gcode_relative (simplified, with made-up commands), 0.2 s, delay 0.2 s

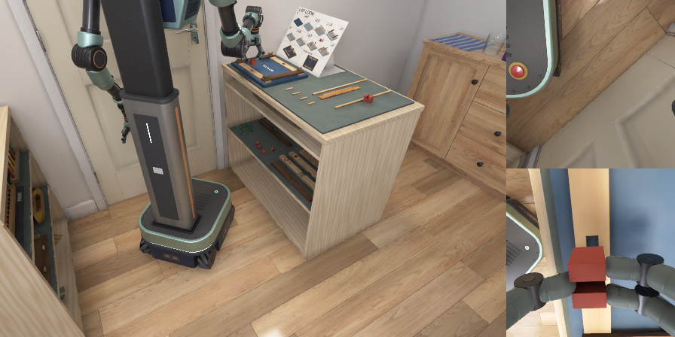R 529 -224 885, -1 2 -100, 71 -71 -2, 19, tips 0 -19 129, 12 16 130, -12 16 130. L 81 286 548, 0 6 -100, 3 100 6, 126, tips 0 75 145, 12 -74 147, -12 -74 147. Base. Camera -1069 -679 1480, 75 21 -62, 27 -96 0

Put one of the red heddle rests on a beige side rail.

T1 G91 G1 X0.4 Y0.1 Z-2.1 A0.0 B0.0 C0.0 S3.6
